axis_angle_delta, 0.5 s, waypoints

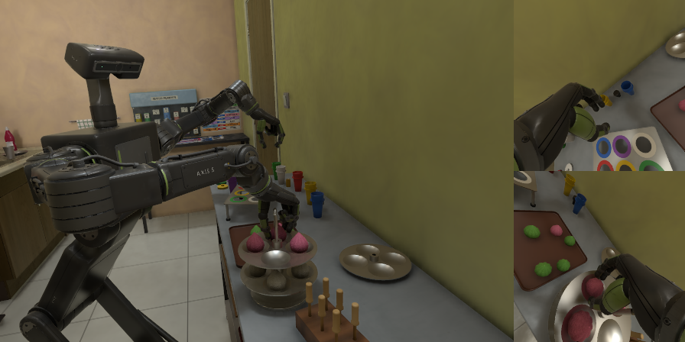R 511 -78 140, 0 0 -100, 64 77 0, 43, tips 15 18 124, 24 76 125, 7 76 125, -10 40 66, -22 39 59. L 420 358 272, 0 0 -100, -94 -34 0, 32, tips 15 -23 124, 24 -70 125, 6 -70 125, -10 -40 66, -22 -39 60. Base. Camera 645 -784 479, -23 94 -25, 97 22 -7

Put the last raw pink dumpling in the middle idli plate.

right position: -0.6 2.4 3.0; gripper: 4.8; thumb: 0.0 -0.4 0.0; index: 0.0 0.4 0.0; middle: 0.0 0.4 0.0; ring: 0.0 0.0 0.0; little: 0.0 0.0 0.0
left thumb: 0.0 0.0 0.0; index: 0.0 0.0 0.0; ring: 0.0 0.0 0.0; little: 0.0 0.0 0.0
base: 0.0 -0.1 0.0
